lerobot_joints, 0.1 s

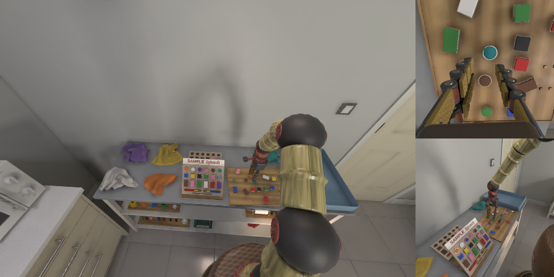R joints 25 20 38 88 1 34 76, 538 -237 877, 0 0 -100, -98 20 0, 33. Torso joints 246. Base. Camera 59 170 1743, 70 -16 -69, -22 -98 0
{"j1.pos": 25.3, "j2.pos": 19.5, "j3.pos": 38.0, "j4.pos": 87.8, "j5.pos": 0.6, "j6.pos": 34.3, "j7.pos": 76.0, "grip.pos": 25, "t1.pos": 246.5, "forward.pos": 0.0, "left.pos": 0.0, "turn_left.pos": 0.0}

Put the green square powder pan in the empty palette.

{"j1.pos": 30.2, "j2.pos": 17.7, "j3.pos": 39.2, "j4.pos": 90.3, "j5.pos": -0.3, "j6.pos": 32.7, "j7.pos": 71.2, "grip.pos": 25, "t1.pos": 246.5, "forward.pos": 0.0, "left.pos": 0.0, "turn_left.pos": 0.0}
